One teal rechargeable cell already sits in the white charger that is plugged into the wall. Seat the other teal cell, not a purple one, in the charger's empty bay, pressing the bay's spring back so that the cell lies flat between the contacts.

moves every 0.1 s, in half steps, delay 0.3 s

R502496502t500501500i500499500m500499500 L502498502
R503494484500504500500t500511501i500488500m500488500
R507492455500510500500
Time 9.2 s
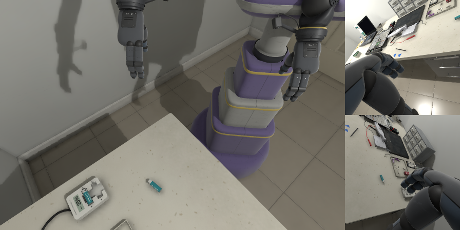C555 R478582352500600500490500401083t517489604i526592607m507592607e472515446 L579599347501600500511500599082t517511604i526408607m507408607e654554397

R509492427500518500500t500515501i500489500m500489500
R510488409500524500500t500508500i500489500m500489500
R511486399500530500500t500510501i500494500m500497500
R511486397500536500500t500504500i500496500m500496500
R511484397500538502500t500509500i500495500m500498500
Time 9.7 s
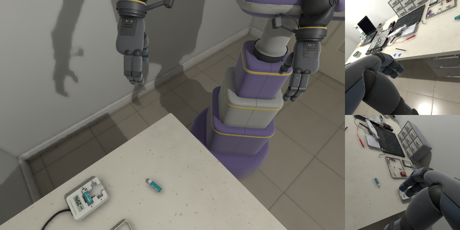C555 R479581340500600500480500402061t517503606i526579607m507579607e474522438 L579599347501600500511500599082t517511604i526408607m507408607e654554397

R511484399498536502500t501519497i500487498m500493499
R513484399498532500500t500504499i500495499m500497499
R514484403500528500500t500493500i500501500m500501500
R511486419500522502500
R506490445498514502500
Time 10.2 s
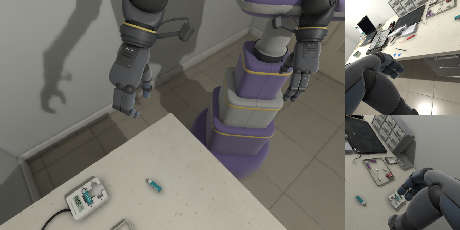C555 R481579312500600500448501414034t517519605i526569606m507569606e486538410 L579599347501600500511500599082t517511604i526408607m507408607e654554397

R504494474
R503496492
hold
R502496502500500500500
hold
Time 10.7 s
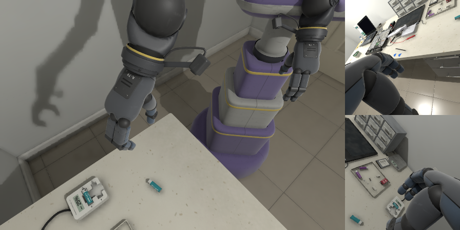C555 R483577295500600500437500423047t517509606i526571607m507571607e495538389 L579599347501600500511500599082t517511604i526408607m507408607e654554397

hold
hold
R502496504
R502494506
hold
hold
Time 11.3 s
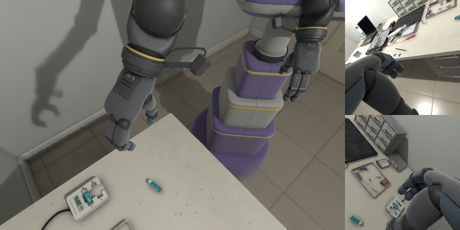C555 R483577295500600500437500422047t517509606i526571607m507571607e495538389 L579599347501600500511500599082t517511604i526408607m507408607e654554397

hold
R502498502 L502500502
R502506502e504512500 L502506502e500508498
R504516502e508524499 L502516502e500520498
R504526504e510534497 L502526502e500530500
R502530502e510542497 L502532502e500536500
R502540502e510546497 L502540502e500540500
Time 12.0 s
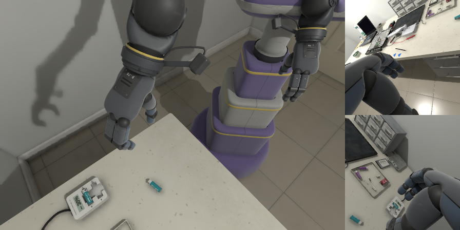C555 R483577295500600500437500423047t517509606i526571607m507571607e495539389 L579600347501600500511500599082t517511604i526408607m507408607e654555397

R502546502e510546497 L502548502e500540498
R502546502e508546497 L502548502e500540498
R502538502e506544498 L502540502e500540498
R504536502e504544498 L502536502e500540500
R504536502e504544498 L502538502e500540498
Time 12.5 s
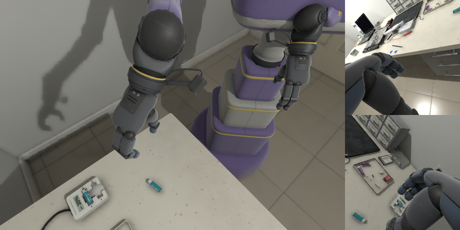C555 R483588296500600500437500423047t517509606i526571607m507571607e498551389 L579611347501600500511500599082t517511604i526408607m507408607e654564397

R502538502e504544498 L502540502e500540498
R500536502e504542498 L502538500e500540498
R502538502e504542498 L502538502e502540496
R502538502e504544498 L502536502e503540492
R502538502e504544498 L502538502e505540488
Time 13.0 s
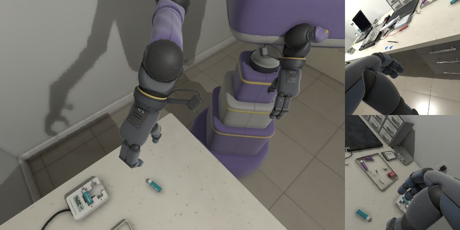C555 R483600296500600500437500423047t517509606i526571607m507571607e499563389 L579623347501600500511500599082t517511604i526408607m507408607e654576397

R502536502e504542498 L502538502e505540486
R502534502e502542498 L502536502e505540488
R502536502e504544498 L502536502e503540490
R502536502e504544496 L502536502e501540492
R502536502e504544496 L502536500e502540494
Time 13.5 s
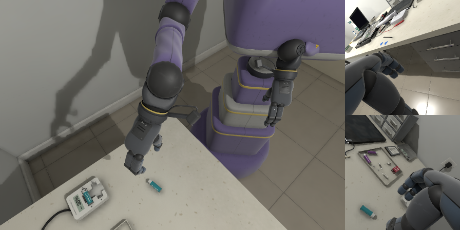C555 R483611296500600500437500423047t517509606i526571607m507571607e500575389 L579634347501600500511500599082t517511604i526408607m507408607e655587395

R502536502e502544496 L500536500e500540496
R502538502e504544498 L500540502e500542498
R502536502e504544496 L502538502e500542498
R502536502e504544496 L502536502e501542492
R502536502e504544496 L502536502e505540482
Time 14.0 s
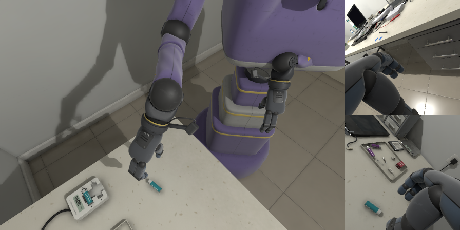C555 R483622296500600500437500423047t517509606i526571607m507571607e501587388 L579645347501600500511500599082t517511604i526408607m507408607e655598393

R502536500e504544496 L502538500e506540476
R502534500e506546496 L502538500e505540482
R502528502e506546496 L502532502e501542490
R502520504e504542496 L500522504e502538494
R502510502e504526496 L500512502e500524496
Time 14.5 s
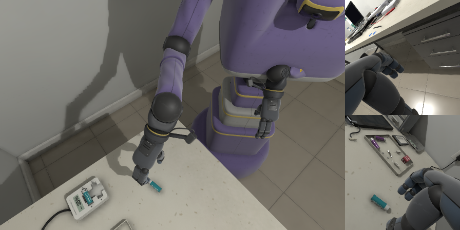C555 R483633295500600500437500423047t517509606i526571607m507571607e502600388 L579656347501600500511500599082t517511604i526408607m507408607e656609390

Re506510496 L502504500
hold
hold
hold
hold
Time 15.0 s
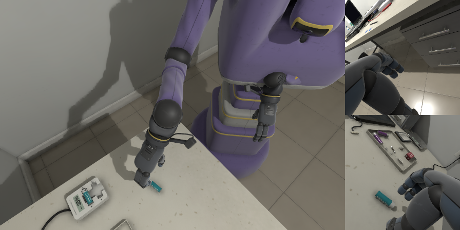C555 R483638295500600500437500423047t517509606i526571607m507571607e503609387 L579662347501600500511500599082t517511604i526408607m507408607e657617388

R499504492t500506500i500495500m500495500
R497510482
R499518478500498500500i500495500m500495500
R499526480t500504500i500495500m500495500
R499530484t500504500i500495500m500495500
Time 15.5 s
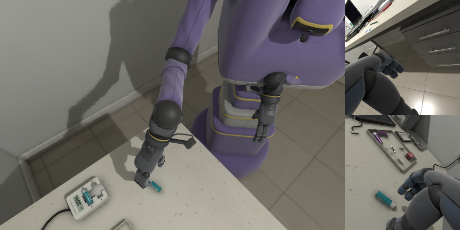C555 R483639295500600500437500423045t517510606i526570607m507570607e504608387 L580662347501600500511500599082t517511604i526408607m507408607e657617388

R499532490498500500500i500495500m500495500
R500524496t500504500i500495500m500495500
R500514500t500504500i500495500m500495500
Rt500504500i500495500m500495500
Rt500504500i500495500m500495500
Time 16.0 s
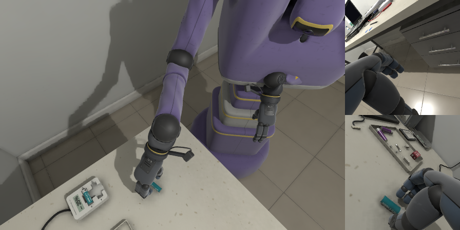C555 R482647290500600500437500422030t517517606i526562607m507562607e505608383 L579662347501600500511500599082t517511604i526408607m507408607e657617388

Rt500504500i500495500m500495500
Rt500505500i500495500m500495500
Rt500505500i500495500m500495500
Rt500505500i500495500m500495500
Rt500501500i500499500m500499500
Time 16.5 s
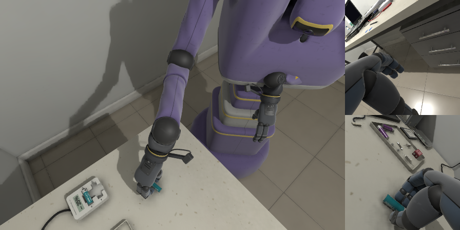C555 R482649289500600500437500422017t517522606i526555607m507555607e505608382 L580662347501600500511500599082t517511604i526408607m507408607e657617388

Rt501513496i500493496m500496498
R502494502t502524491i500486492m500492496
R502486502t503532485i500480488m500489494
R502474502t503530486
R500468502t503530486i500480489m500488495
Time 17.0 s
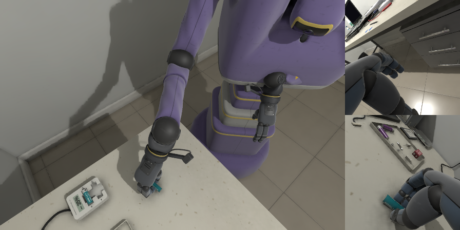C555 R482649289500600500437500422010t517525606i526551607m507551607e505608382 L580662347501600500511500599082t517511604i526408607m507408607e657617388

R500466500
R502470502
R502476502
R500486502
R502490500
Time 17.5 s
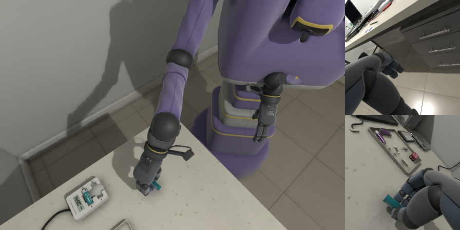C555 R482643289500600500437500422008t517527605i526550606m507550606e504607382 L579662347501600500511500599082t517511604i526408607m507408607e657617388

hold
hold
hold
R476484500502502504500
R448472497507506508500
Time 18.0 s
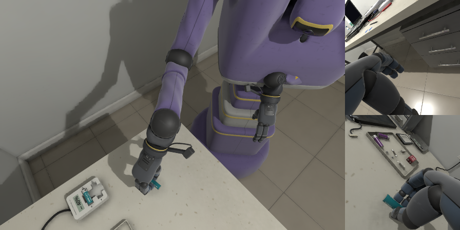C555 R482640289500600500437500422007t517527605i526550606m507550606e504607382 L579662347501600500511500599082t517511604i526408607m507408607e657617388

R424470495509512509500
R409476494511514513500
R401482494513514515500
R399490495515514515500
R401498494515514513500
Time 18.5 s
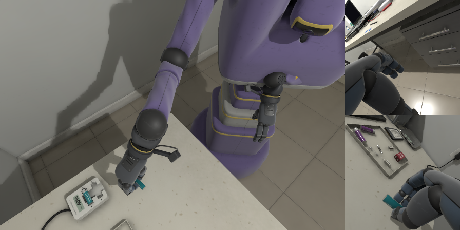C555 R469636288495600505433500426007t517527605i526550606m507550606e500603378 L579662347501600500511500599082t517511604i526408607m507408607e657617388

R411506494513514511500
R434510496509510509500
R462510498505506508500
R484506501
hold
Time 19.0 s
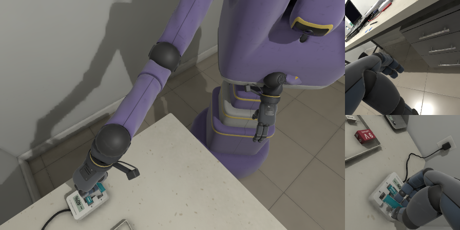C555 R442636286484597520423501436007t517527605i526550606m507550606e493591365 L579662347501600500511500599082t517511604i526408607m507408607e657617388

hold
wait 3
R502494500
R504494500
hold
hold
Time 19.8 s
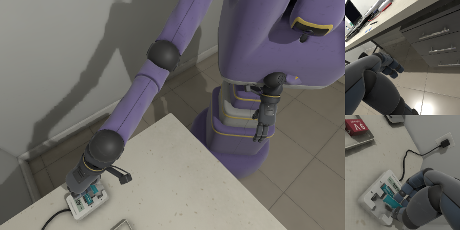C555 R438638286482596521422500437007t517527605i526550606m507550606e492587361 L579662347501600500511500599082t517511604i526408607m507408607e657617388

R502496502
hold
R502500502
R504506502
R506510502500502500500
R504514500
R504512500
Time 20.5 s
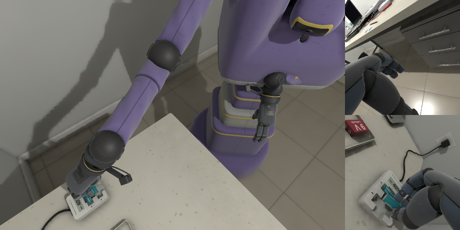C555 R438638286483596521422500437007t517527605i526550606m507550606e492587361 L579662347501600500511500599082t517511604i526408607m507408607e657617388

R504510502
R502506502498500498500
R504502500
R504500500496500498500
R504498502494500496500
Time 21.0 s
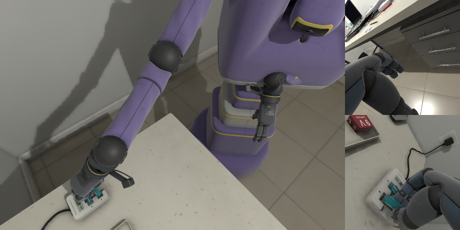C555 R439643286483596522422500438007t517527605i526550606m507550606e494586360 L579662347501600500511500599082t517511604i526408607m507408607e657617388

R502498502494500496500
R502498502494500496500
R502498502496500496500
hold
hold
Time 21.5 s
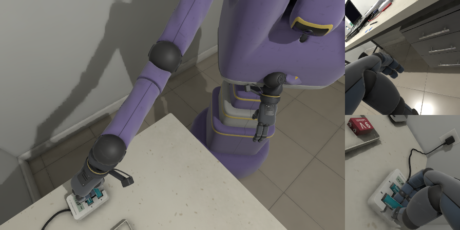C555 R439644285486597517422500438007t517527605i526550606m507550606e493587360 L579662347501600500511500599082t517511604i526408607m507408607e657617388

hold
Rt503523491i500485492m500491496
Rt501508498i500495498m500497499
Rt500499500i500501500m500501500
Rt500497500i500503500m500503500
Rt500496500i500505500m500505500
Rt500496500i500507500m500507500
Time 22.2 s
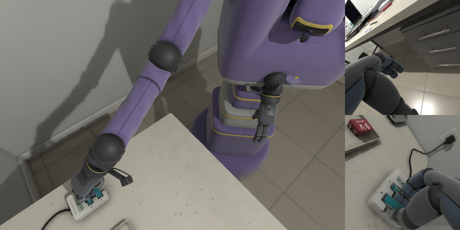C555 R439644285487598516422500437009t517525606i526550606m507550606e493587361 L579662347501600500511500599082t517511604i526408607m507408607e657617388

Rt500498500
Rt500500499
Rt500501500
R500490504i500502500
R500482504
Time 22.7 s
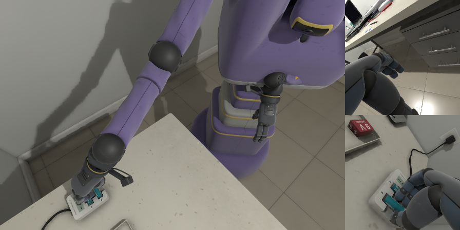C555 R440644285487598516422500437020t517521606i526557606m507557606e493587361 L580662347501600500511500599082t517511604i526408607m507408607e657617388

R502478502
R502476502
R500480506496500496500i500499500
R499484512491500493500
R499490510
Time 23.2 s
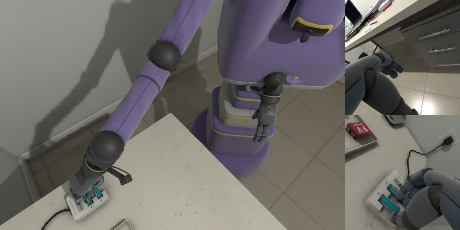C555 R439641285487598516422500437021t517522606i526558606m507558606e493588362 L579662347501600500511500599082t517511604i526408607m507408607e657617388

hold
hold
hold
R500496502496502498500t500505500i500495500m500495500
R500498502494504496500
R500498502t500505500i500495500m500495500
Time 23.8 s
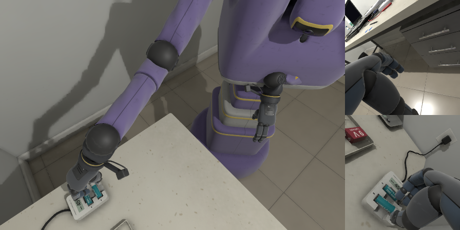C555 R439639286490599512422500437021t517522606i526558606m507558606e491589365 L579662347501600500511500599082t517511604i526408607m507408607e657617388

R502498502t500505500i500495500m500495500
R502498502t500505500i500495500m500495500
R502500502t500505500i500495500m500495500
R502500502t500505500i500495500m500495500
R502500502498500498500t500505500i500495500m500495500
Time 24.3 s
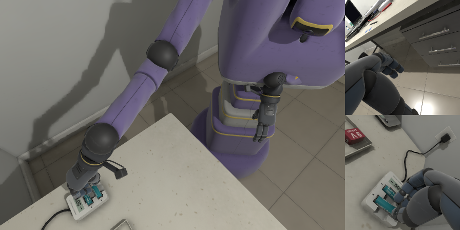C555 R439639286492599510421500439007t517528606i526551606m507551606e491589365 L579662347501600500511500599082t517511604i526408607m507408607e657617388

R504502502496500496500t500504499i500498499m500499500
R504504502494500494500t501514495i500492496m500495498
R504504500492500495500t502524489i500485491m500492496
R502504502490500495500t503525487i500483490m500491495
R502506504492500495500t502519491i500487493m500493497
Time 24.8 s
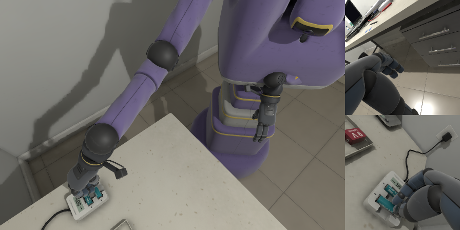C555 R439641286494600508421500439000t517535606i526545606m507545606e491590365 L579662347501600500511500599082t517511604i526408607m507408607e657617388

R502508504494500494500t502515493i500489494m500495498
R502508504496500496500t502512495i500491496m500496499
R502508502t501509497i500493497m500497499
Rt501506498i500495498m500498499
Rt501503499i500497499m500499500
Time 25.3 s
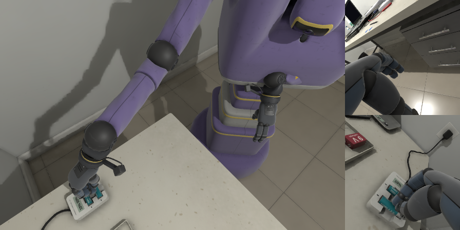C555 R439643286500600501421500439000t517539604i526544606m507544606e491591367 L580662347501600500511500599082t517511604i526408607m507408607e657617388

Rm500499499
Ri500497498m500499499
hold
R504500504
R504480504t500496500i500504500m500506501
R506456506t500481501i500517501m500515501
R509432511t500471501i500527501m500523501
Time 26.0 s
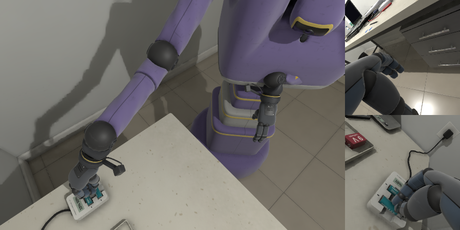C555 R439643286500600500421500439000t517537605i526544606m507544606e491591367 L580662347501600500511500599082t517511604i526408607m507408607e657617388

R515424517i500522500
R519422521i500514499m500514499
R524430523
R519448519e489500515
R513466515
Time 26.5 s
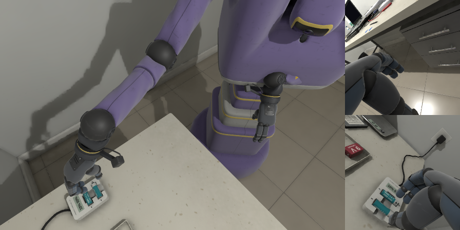C555 R441631288500600500421500439037t517514606i526566607m507566607e490593371 L579662347501600500511500599082t517511604i526408607m507408607e657617388

R509482509
hold
hold
hold
hold
